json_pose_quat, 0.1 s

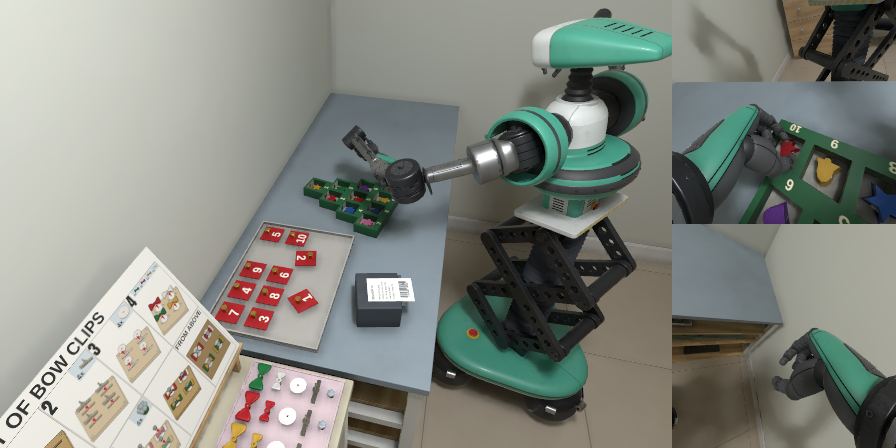R 364 -385 304, 0 0 -100, 100 -1 0, 10, tips 15 29 124, 15 65 126, 6 44 74, -10 40 66, -22 39 59. L 452 273 31, -32 5 -94, 23 97 -2, 14, tips 15 -26 124, 15 -66 125, 7 -44 72, -10 -40 64, -22 -39 58. Base. Camera -447 1177 928, 61 -46 -64, -60 -80 0
{"right": {"position": [0.364, -0.385, 0.304], "rotation": [0.000, -0.709, -0.705, 0.002], "gripper": 0.010, "thumb": [0.015, 0.029, 0.124], "index": [0.015, 0.065, 0.126], "middle": [0.006, 0.044, 0.074], "ring": [-0.010, 0.040, 0.066], "little": [-0.022, 0.039, 0.059]}, "left": {"position": [0.452, 0.273, 0.031], "rotation": [0.166, -0.116, -0.979, -0.007], "gripper": 0.014, "thumb": [0.015, -0.026, 0.124], "index": [0.015, -0.066, 0.125], "middle": [0.007, -0.044, 0.072], "ring": [-0.010, -0.040, 0.064], "little": [-0.022, -0.039, 0.058]}, "base": [0.000, 0.000, 0.000]}

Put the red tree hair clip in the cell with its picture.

{"right": {"gripper": 0.011, "little": [-0.021, 0.040, 0.059]}, "left": {"position": [0.451, 0.273, 0.034], "gripper": 0.015, "thumb": [0.016, -0.026, 0.124], "index": [0.014, -0.069, 0.126], "little": [-0.021, -0.039, 0.057]}}
